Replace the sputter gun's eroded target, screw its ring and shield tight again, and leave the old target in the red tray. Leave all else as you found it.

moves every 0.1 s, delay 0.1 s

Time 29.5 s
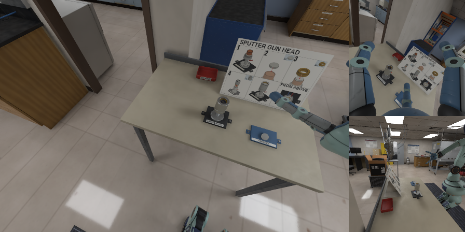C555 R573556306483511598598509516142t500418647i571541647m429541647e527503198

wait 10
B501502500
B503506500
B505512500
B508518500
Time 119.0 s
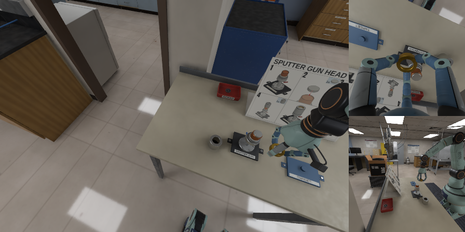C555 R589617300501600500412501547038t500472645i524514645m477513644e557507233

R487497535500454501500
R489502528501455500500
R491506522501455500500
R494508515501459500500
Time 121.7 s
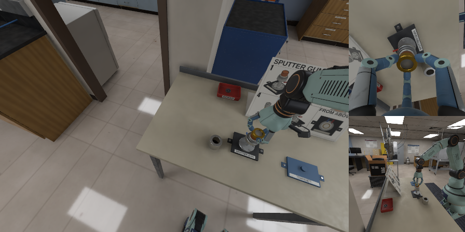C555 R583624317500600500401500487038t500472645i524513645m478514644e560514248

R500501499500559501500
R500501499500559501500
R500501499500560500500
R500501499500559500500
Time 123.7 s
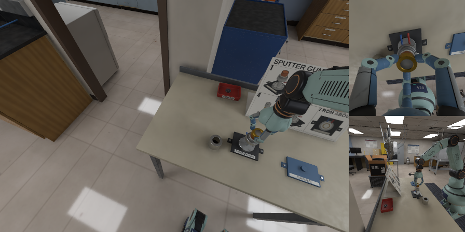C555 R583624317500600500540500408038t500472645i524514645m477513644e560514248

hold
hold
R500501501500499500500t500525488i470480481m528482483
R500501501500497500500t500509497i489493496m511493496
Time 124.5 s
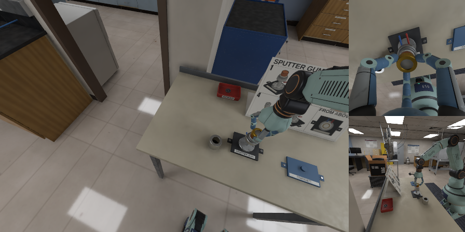C555 R583624317500600500543500410043t500470645i526515645m475514645e560514248

R500500500500443500500
R500500500500441500500t500499500i501501500m498501500
R500500500500440500500i501501500
R500499500500441500500t500498501i502501501m497501501
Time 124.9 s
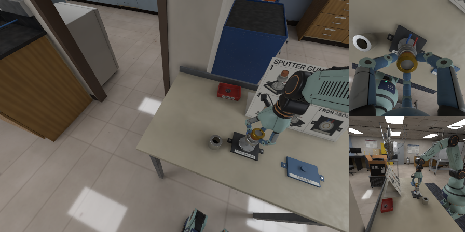C555 R583624317500600500595500469047t500468645i528516645m473515645e560514248

R500499500501442500500t500498501i502501501m497502501
R500500500501441500500t500498501i502501501
R500500500500442500500
R500500500500442500500t500499500
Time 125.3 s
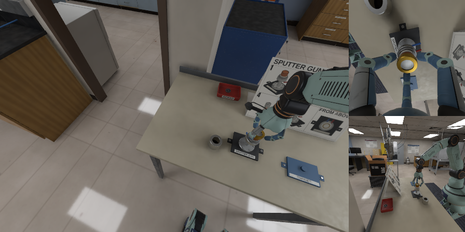C555 R583624317500600501583500555052t500466646i530517646m470517646e560513247

R500500500500442500500
R500500500500441499500
R500500500500441499500
R500499500500442500500
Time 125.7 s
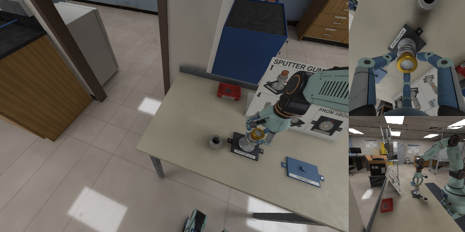C555 R583624317500600500509500600054t500465646i530517647m470517646e560514247

R500499500500442500500
R501500501500441500500
R500500501500441500500
R500500500500441499500
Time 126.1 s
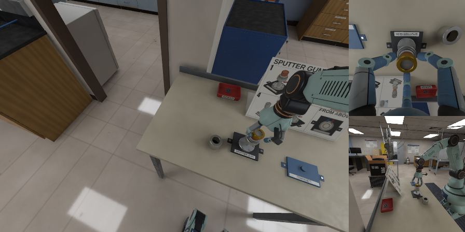C555 R583624317500600500428500570054t500465646i530517647m470517646e560514248

R500500500500441499500
R500500500500441500500
R500500500500442500500
R500500500500446500500
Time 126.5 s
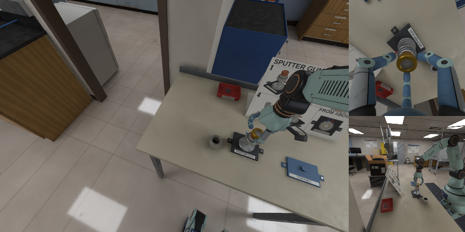C555 R583624317500600500401500488054t500465646i530517647m470517646e560514248

R500500500500467500500
R500500500500488500500
hold
hold
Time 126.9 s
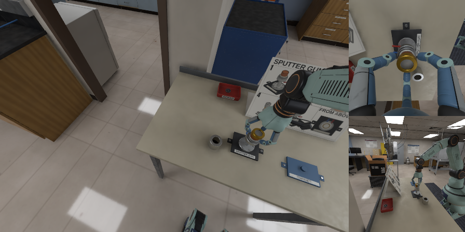C555 R583624317500600499421500439054t500465646i530517647m470517646e560514248

R500500500500501500500t500506500i496498500m504498500
R500500500500502500500t500510500m508495500
R500500500500503500500t500505500i496498500m503498500
R500500500500504500500t500499500i496497500m504498500
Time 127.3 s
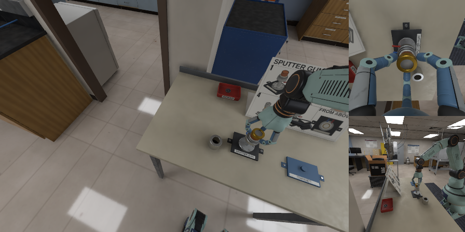C555 R583624317500600499420500440046t500470647i528516647m473516646e560514248

R500500499500508500500t500499500i496497500m499500500
R500500499500516500500t500508497i492496497m508495497
R500500500500534500500t500522491i476487487m524486487
R500500501500551500500t500533483i463480474m538478474
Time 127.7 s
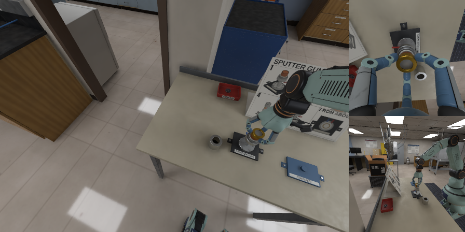C555 R583624317500600500409500458041t500471646i524513646m475515646e560514248

R500499500500557500500t500535481i460478470m540476470
R500499500500559500500i460479470
R499499500500559500500t500533481
R499499500500558500500
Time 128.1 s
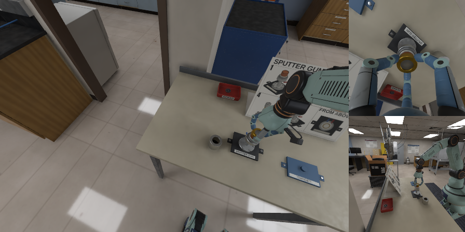C555 R583624317500600500405500532038t500474646i524512646m477515645e560514248

R500499500500559500500
R500499500500558500500
R500499500500559501500
R500499500500560501500
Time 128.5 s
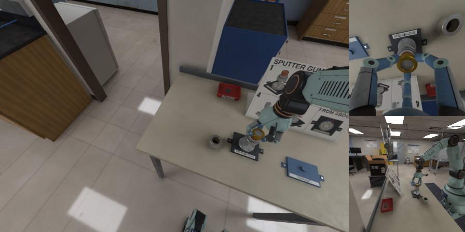C555 R583624317500600500475500597038t500474645i524512646m477515645e560514248

R500499501500560500500
R500499501500558500500i459480470
R500499500500559500500
R500499500500558500500
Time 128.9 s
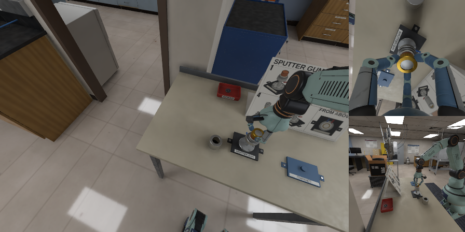C555 R583624317500600500552500586038t500474645i524512646m477515645e560514248

R500499500500559500500
R501499500500558500500
R501499500500559500500
R500499500500559500500
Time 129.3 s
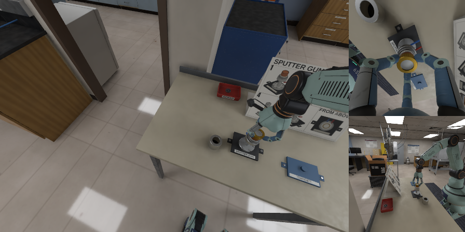C555 R583624317500600500599500515038t500474645i524513646m477515645e560514248

R500499500500559500500
R500499499500558500500
R500499499500558500500
R500499499500555500500
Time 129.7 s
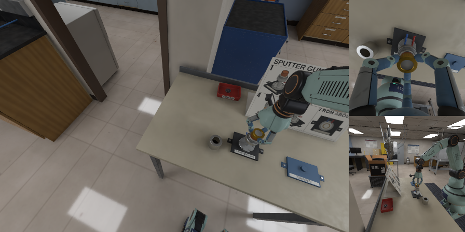C555 R583624317500600500573500432038t500474645i524513646m477515645e560514248

R500499499500534500500
Ri459481470
hold
R500499499500500500500
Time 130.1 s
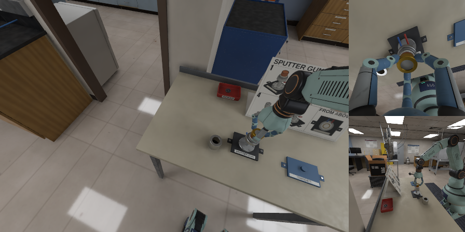C555 R583624317500600500529500404038t500474645i524513646m476515645e560514248

hold
Rt500525488i467484480m532481480
R500499499500498500500t500509497i487494496m512493496
R500499499500496500500t500499500i501500500m499500500
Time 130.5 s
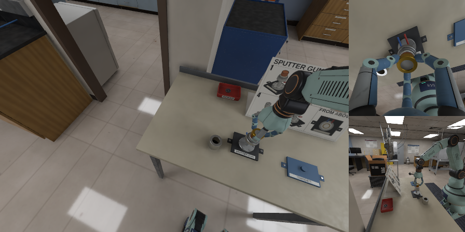C555 R583624317500600500528500404038t500474645i524513646m476515645e560514248

R500499499500492500500t500497500i502501500m498502500
R499500499500484500500t500496500i504502500m497503500
R499500500500466500500t500495500i505504500m495503500
R500500500500449500500t500494500m496501500
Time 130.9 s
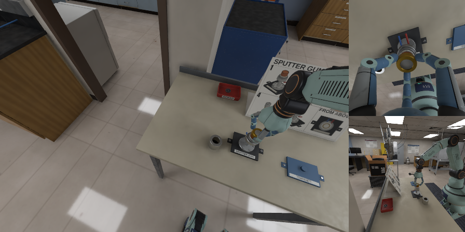C555 R583624317501600500541499409045t500469646i527515646m473516646e560514248

R500500500500443500500t500497500
R500500500500442500500
R500500500500441500500
R500500500500440500500
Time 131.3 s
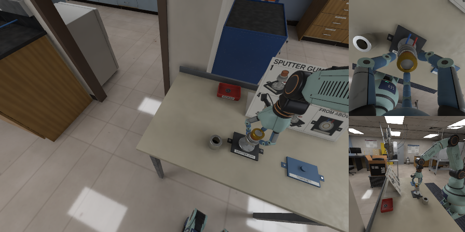C555 R583624317501600500595499468054t500464646i530518646m470517646e560514248

R500500500500440500500
R500500500500441500500
R500500500500442500500
R500500500500442500500
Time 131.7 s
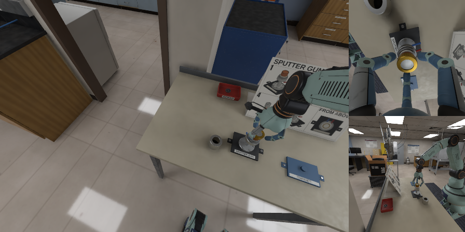C555 R583624317500600500584500555054t500465646i531518646m470517646e560514247

R501500500500441500500
R501500500500442500500
R500500500500441500500
R500500500500441500500
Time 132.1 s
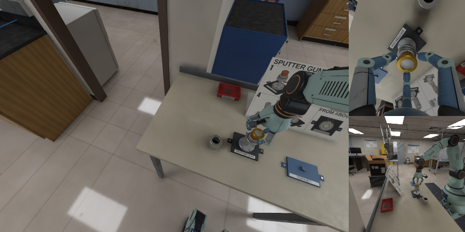C555 R583624317500600500510500599054t500465646i531518646m470517646e560514247

R500500500500442499500
R500500500500442499500
R499500500500442500500
R500500500500441500500
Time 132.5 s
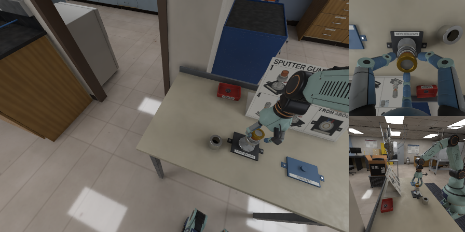C555 R583624317500600500429500571054t500465646i531518646m470517646e560514248

R500500500500442500500
R500500500500442500500
R500500501500442499500
R500500500501445499500
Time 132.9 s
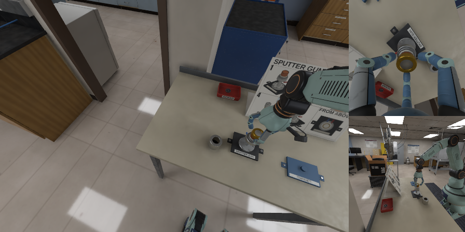C555 R583624317499600500401499489054t500465646i531518646m470517646e560514248

R500500500500466500500
R500500500500488500500
R500500500500498500500
hold
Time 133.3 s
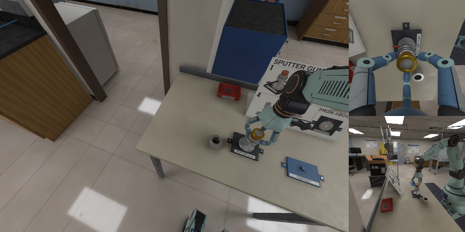C555 R583624317500600500420500440054t500465646i531518646m470517646e560514248

hold
Rt500505500i495497500m504498500
R500500500500501500500t500502500i496498499m503498500
R500500500500502500500t500514496i482489493m518490494
R500500500500504500500t500504500i497498500m503498500
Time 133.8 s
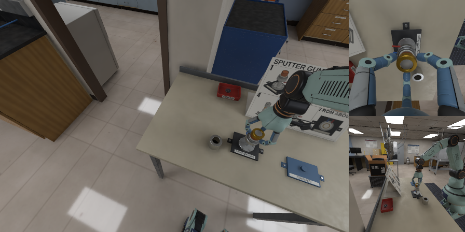C555 R583624317500600500420500440048t500468646i528516646m472516646e560514248

R500500500500509500500t500499501i501500501m499501501
R500500500500517500500t500512496i484491493m516491493
R500500500500534500500t500526488i468482481m532481481
R500500500500550500500t500533482i461478471m539477471
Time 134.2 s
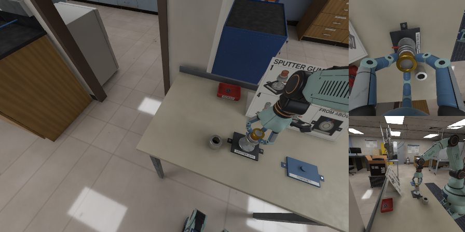C555 R583624317500600500412500453041t500471646i524514645m476515646e560514248

R500500500500556500500m537477472
R501499500500558500500
R500499500500560501500
R500499500500559501500
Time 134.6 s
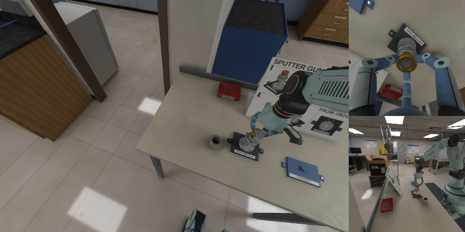C555 R583624317500600500405500531038t500472645i523514645m477514645e560514248

R500499499500559500500
R500499499500559500500
R500499500500558500500
R500499500500559501500
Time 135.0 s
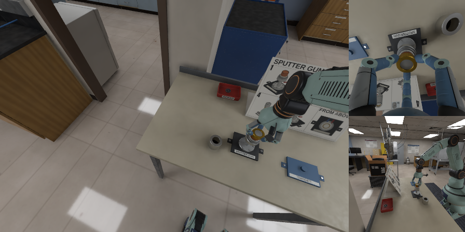C555 R583624317500600500465500594038t500472645i523514645m477514645e560514247

R500499499500559501500
R500499499500558500500
R500499500500559500500
R500499500500558501500
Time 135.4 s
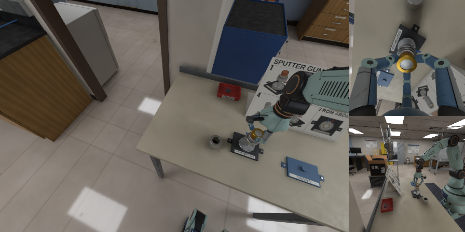C555 R583624317500600500561500580038t500472645i523514645m477514645e560514247

R500499500500558501500
R499499500500559500500
R499499500500559500500
R500499500500559500500
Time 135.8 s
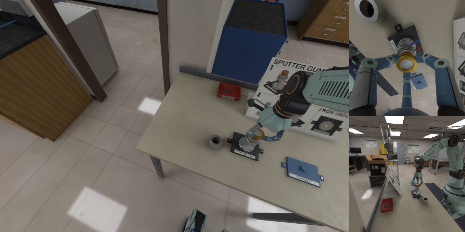C555 R583624317500600500599500515038t500472645i523514645m477514645e560514248

R500499500500558500500
R499499500500559500500
R499499500500558500500
R500499500500554500500
